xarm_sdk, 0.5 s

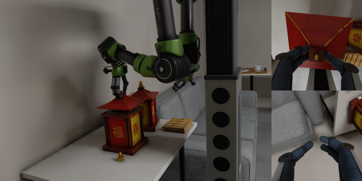R 247 -485 978, 65 -2 -76, 20 97 15, 16, tips 0 -17 145, 12 16 147, -12 16 147. L 343 72 1071, 0 1 -100, -1 -100 -1, 28, tips 0 22 144, 12 -23 146, -12 -23 146. Base. Camera -239 1009 1299, 46 -86 -19, -89 -46 -8
right.set_servo_cartesian([247.0, -485.5, 978.2, 168.9, 39.2, 161.4])
right.set_gripper_position(107)
right.move_thumb(0.0, -17.0, 145.2)
right.move_index(11.5, 15.9, 146.6)
right.move_middle(-11.5, 15.9, 146.6)
left.set_servo_cartesian([343.3, 71.5, 1071.1, -179.4, 0.0, -0.6])
left.set_gripper_position(187)
left.move_thumb(0.0, 22.1, 144.4)
left.move_index(11.5, -22.8, 146.4)
left.move_middle(-11.5, -22.7, 146.5)
base.move(0.0, 0.0, 0.0)

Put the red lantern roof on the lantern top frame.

right.set_servo_cartesian([247.6, -485.4, 978.1, 168.9, 39.2, 161.4])
right.set_gripper_position(106)
right.move_thumb(0.0, -16.6, 145.2)
right.move_index(11.5, 16.3, 146.6)
right.move_middle(-11.5, 16.4, 146.6)
left.set_servo_cartesian([343.4, 71.2, 1065.9, -179.8, -0.2, -0.7])
left.set_gripper_position(86)
left.move_thumb(0.0, -2.5, 134.2)
left.move_index(11.5, -1.8, 139.2)
left.move_middle(-11.5, -0.9, 138.7)
base.move(0.0, 0.1, 0.0)
